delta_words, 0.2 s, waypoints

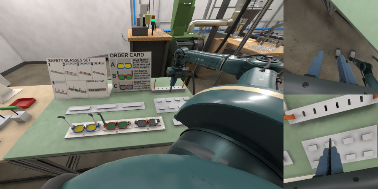R 213 388 535, -2 100 1, 100 2 9, 5. L -525 394 43, 0 100 1, 82 0 57, 32. Base. Head -40 42. Camera 525, 0 67 74, 100 0 0

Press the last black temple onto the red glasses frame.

R left 46 down 1 near 33 tipaway 0 close 5 L right 0 B500500500
